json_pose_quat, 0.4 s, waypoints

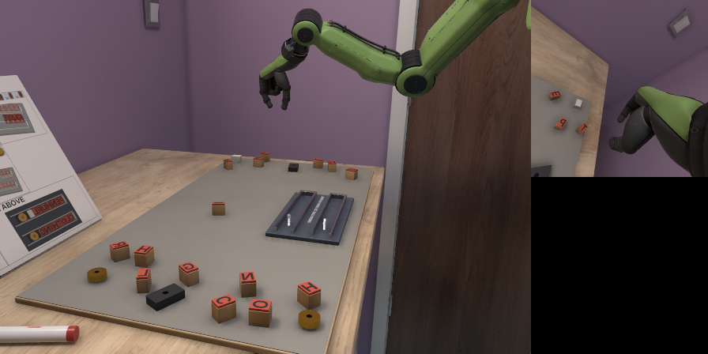R 535 -442 166, -13 -18 -98, 76 -65 2, 18, tips 15 23 124, 15 70 125, 6 44 74, -10 40 66. Base. Camera 606 735 320, -3 -96 -29, -100 3 0
{"arm": {"position": [0.535, -0.442, 0.166], "rotation": [0.055, 0.902, 0.417, -0.096], "gripper": 0.018, "thumb": [0.015, 0.023, 0.124], "index": [0.015, 0.070, 0.125], "middle": [0.006, 0.044, 0.074], "ring": [-0.010, 0.040, 0.066]}, "base": [0.000, 0.000, 0.000]}

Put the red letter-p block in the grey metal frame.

{"arm": {"position": [0.535, -0.443, 0.166], "rotation": [0.056, 0.902, 0.417, -0.096], "gripper": 0.019, "thumb": [0.014, 0.023, 0.124], "middle": [0.006, 0.044, 0.075], "ring": [-0.010, 0.040, 0.065]}, "base": [0.000, 0.000, 0.100]}
